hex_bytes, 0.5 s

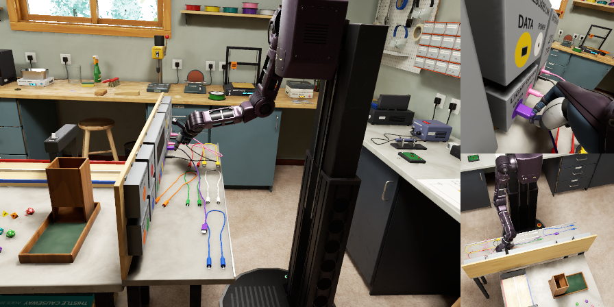R -206 531 1348, -46 89 -2, -7 -2 100, 0, tips 10 32 104, 14 46 106, 5 38 53, -9 35 47, -18 36 42. Base. Camera 611, 2 38 93, 100 -6 0

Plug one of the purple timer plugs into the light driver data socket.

79182A7C9800800800FEF800800800800800800800800800800800800800800800801800803
